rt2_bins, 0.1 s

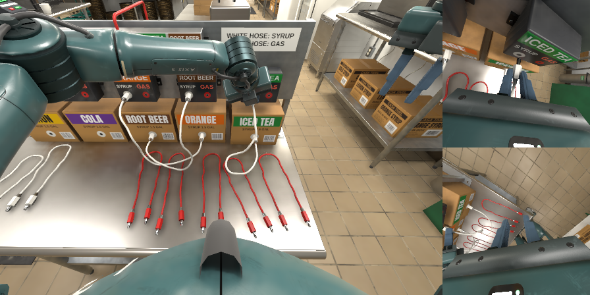R 420 -333 351, 0 0 -100, -70 -71 0, 30. L 591 -92 230, 57 -28 -77, -1 -94 34, 16. Base. Head 0 46. Camera 110 0 520, 70 0 -72, 0 -100 0

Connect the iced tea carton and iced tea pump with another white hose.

0 128 128 128 128 128 128 185 131 127 127 128 128 128 255 128 128 128 128 128
